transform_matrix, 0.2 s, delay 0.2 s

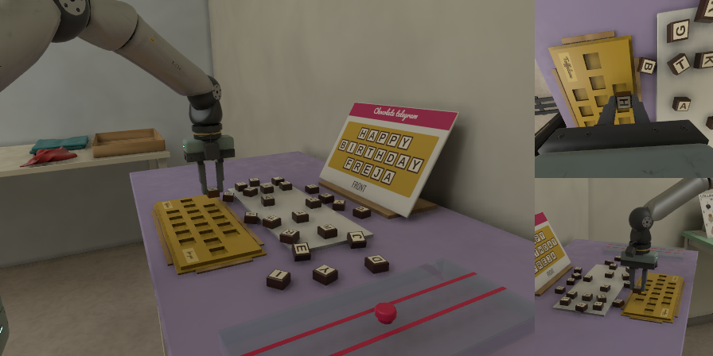R 518 433 58, 0 0 -100, 100 -4 0, 27. Camera 325 -421 322, 35 90 -27, 93 -38 -4
matrix: 0.041 0.999 0.002 0.518 0.999 -0.041 -0.004 0.433 -0.004 0.002 -1.000 0.058; gripper: 0.027

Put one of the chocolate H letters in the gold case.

matrix: -0.001 1.000 -0.006 0.511 1.000 0.001 -0.002 0.439 -0.002 -0.006 -1.000 0.053; gripper: 0.024
